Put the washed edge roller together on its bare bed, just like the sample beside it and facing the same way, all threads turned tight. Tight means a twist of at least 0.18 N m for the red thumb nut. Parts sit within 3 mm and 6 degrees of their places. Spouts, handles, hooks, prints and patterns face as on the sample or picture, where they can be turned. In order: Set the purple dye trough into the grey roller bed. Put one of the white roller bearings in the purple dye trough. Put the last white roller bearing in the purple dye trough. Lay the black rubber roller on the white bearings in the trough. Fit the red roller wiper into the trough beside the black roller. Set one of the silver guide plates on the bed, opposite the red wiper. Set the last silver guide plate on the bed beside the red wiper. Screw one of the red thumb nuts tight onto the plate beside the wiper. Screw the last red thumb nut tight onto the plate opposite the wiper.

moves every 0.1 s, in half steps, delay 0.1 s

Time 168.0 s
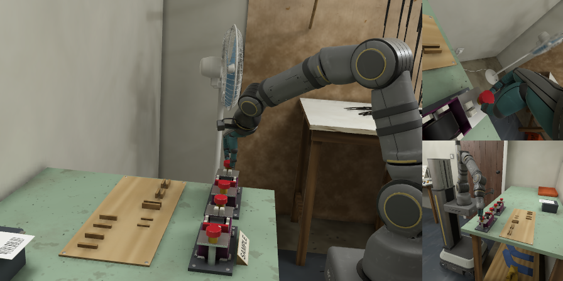C517 R522594527499600497483503598011t511523604i513556605m505538553e581516452

R494498501505646496500
R494498501502646497500
R494498501502648497500t506516495
R494500501502648497500
R496500499502634497500
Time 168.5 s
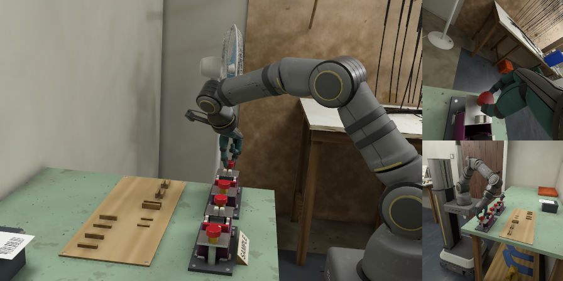C517 R522594527498600499574502568012t510522604i513555604m505538553e563528459

R496500499499612497500
R497500501499580497500t509516495
hold
hold
hold
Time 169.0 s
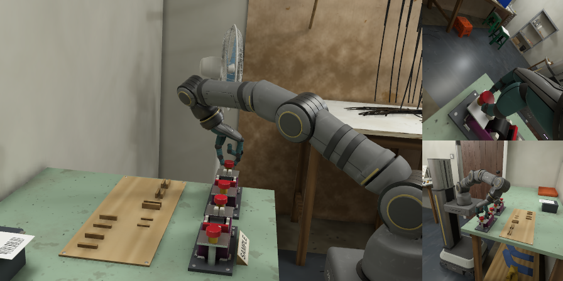C517 R521594527500600500600500502012t511523604i513556605m505538553e553548470

R499498502500502500500
hold
hold
R499500502
hold
